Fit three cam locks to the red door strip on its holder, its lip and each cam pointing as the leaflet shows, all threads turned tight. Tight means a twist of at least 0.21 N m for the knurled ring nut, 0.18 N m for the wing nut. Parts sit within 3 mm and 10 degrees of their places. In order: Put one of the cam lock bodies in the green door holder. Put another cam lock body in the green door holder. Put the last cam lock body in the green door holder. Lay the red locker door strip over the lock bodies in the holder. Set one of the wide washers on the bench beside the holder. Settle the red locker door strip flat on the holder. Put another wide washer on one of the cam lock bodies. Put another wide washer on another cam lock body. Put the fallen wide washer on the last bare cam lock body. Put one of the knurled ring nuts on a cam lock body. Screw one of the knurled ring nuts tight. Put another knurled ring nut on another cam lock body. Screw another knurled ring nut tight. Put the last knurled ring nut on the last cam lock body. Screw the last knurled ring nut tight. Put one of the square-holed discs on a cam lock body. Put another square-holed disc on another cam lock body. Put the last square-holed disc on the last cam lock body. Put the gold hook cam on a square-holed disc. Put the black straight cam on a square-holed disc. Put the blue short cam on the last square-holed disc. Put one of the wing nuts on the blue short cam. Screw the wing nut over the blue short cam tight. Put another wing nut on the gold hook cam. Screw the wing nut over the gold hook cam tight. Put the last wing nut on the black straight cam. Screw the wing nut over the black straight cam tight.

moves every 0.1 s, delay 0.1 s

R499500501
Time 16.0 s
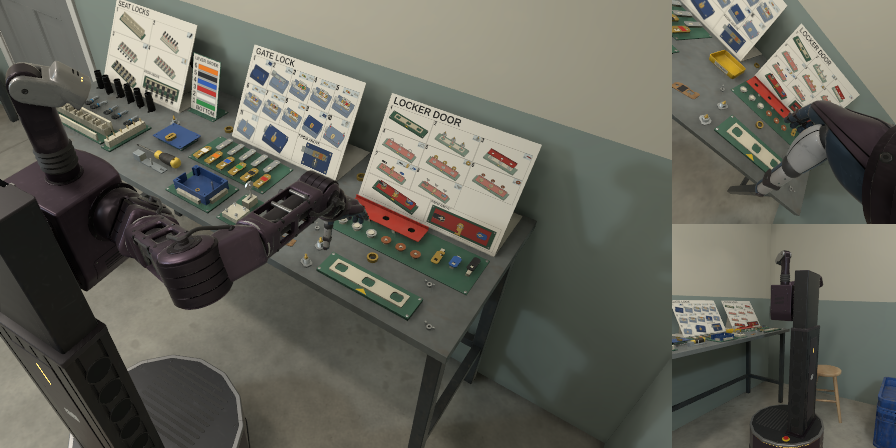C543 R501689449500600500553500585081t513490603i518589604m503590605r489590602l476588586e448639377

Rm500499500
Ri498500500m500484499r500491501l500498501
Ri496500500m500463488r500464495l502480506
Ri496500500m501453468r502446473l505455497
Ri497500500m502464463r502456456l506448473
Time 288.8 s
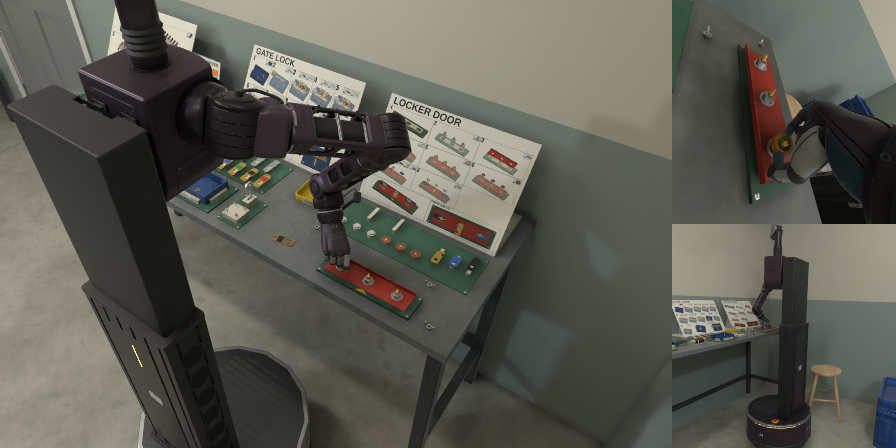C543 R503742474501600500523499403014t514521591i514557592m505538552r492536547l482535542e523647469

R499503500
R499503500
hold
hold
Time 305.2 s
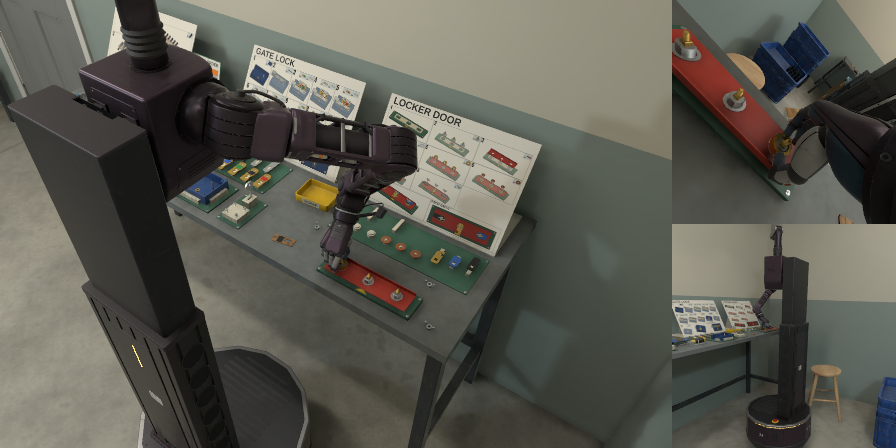C543 R502743474501600499435500424014t513520590i515557591m505537560r492533554l482533549e527648454

R500500500501564500500m500500497r500500498l501501498
R500500500501563500500r500500498
R500500499501563500500m500500497r500500498l500500498e502496451
R499500499501563500500
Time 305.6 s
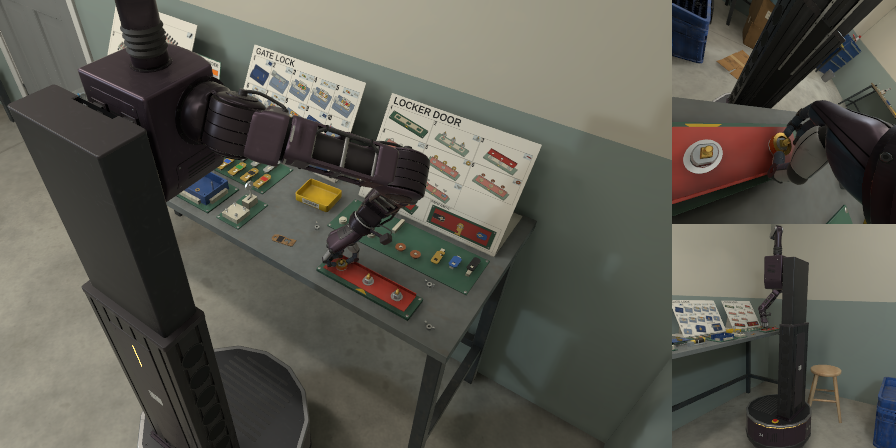C543 R503743475500600499400500501014t514520591i515556592m505537557r492534551l483534547e529647435

R499500499500563500500m500500498r500500498l500500498e498493458
R499500498500563501500m500500498r500500498
R499500499501563500500
R498500499501564500500m500501498r500501498l500501498e496497481
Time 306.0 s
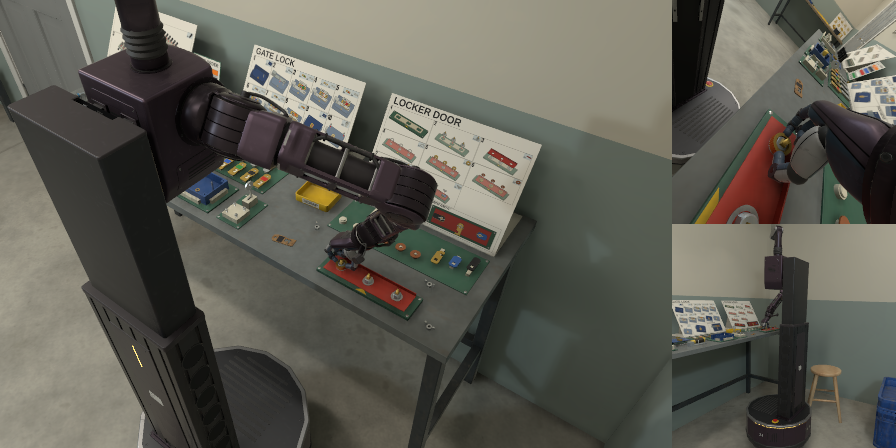C543 R503743475499600499436500577013t514521591i515557592m505537554r492533549l482534545e528645422

R498499499501563500500
R498500499500563500500
R498500499500563500500
R498500499500559500500r500501500
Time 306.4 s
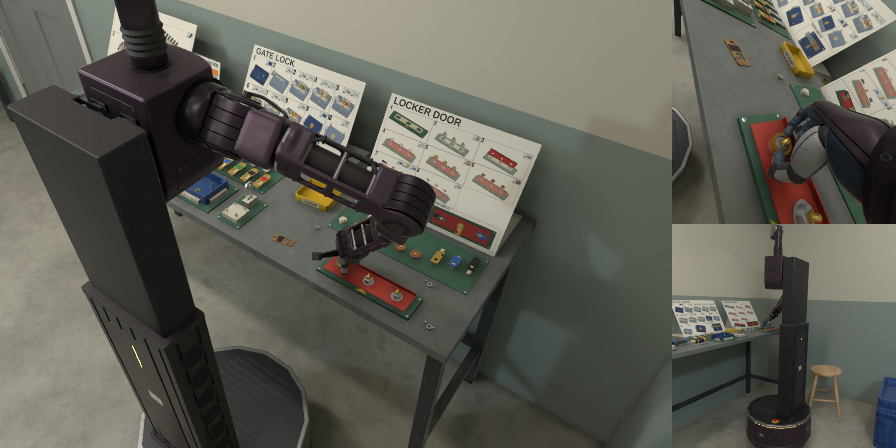C543 R504743474499600500518500598014t514521591i515557592m505538553r492534548l482535543e526648419

R497500499500539499500
R497500499500517499500
hold
Rr499501499
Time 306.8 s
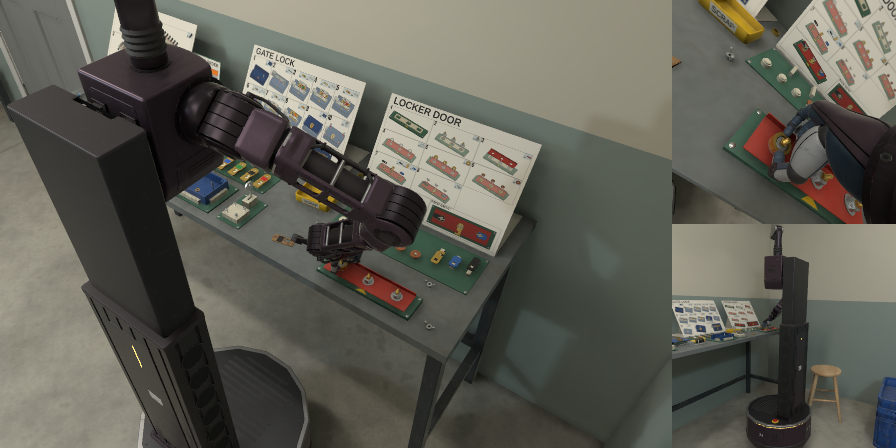C543 R503743474500600501560500580014t514521591i515557592m505538553r492535548l482535543e524653420

hold
R498499500499497500500t501503499i500496499
R498498500499492500500t500499500i500499500r501499501
R498498501500478500500t500498500i500502500
